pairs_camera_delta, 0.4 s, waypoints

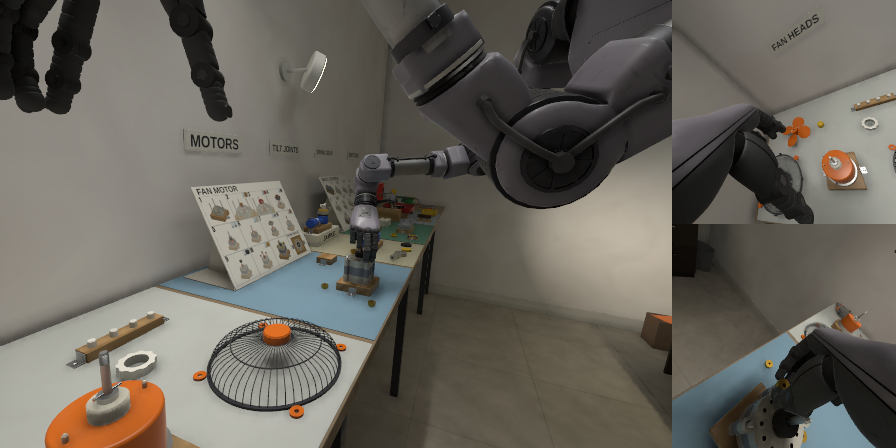R 90 88 871, -5 98 21, -4 21 -98, 11, tips 17 35 123, 22 60 124, 5 63 124, -11 40 61, -27 38 55. L -142 -87 223, -5 98 20, 100 4 5, 96, tips 15 12 123, 26 -105 124, 5 -106 125, -16 -106 122, -40 -102 103. Base. Camera 360, 5 -98 -20

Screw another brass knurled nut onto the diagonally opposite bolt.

R: position x=-1 y=+0 z=-2 rotation rx=-2.7 ry=+45.1 rz=+9.7 grip=-11 thumb thumb_x=+0 thumb_y=+3 thumb_z=-1 index index_x=-1 index_y=-2 index_z=-1 middle middle_x=+0 middle_y=-2 middle_z=-1 ring ring_x=+0 ring_y=+0 ring_z=-2 little little_x=+0 little_y=+0 little_z=-1 | L: position x=+0 y=+0 z=+0 rotation rx=+0.0 ry=+0.0 rz=+0.0 | base forward=+0 left=+0 turn_left=+0.0
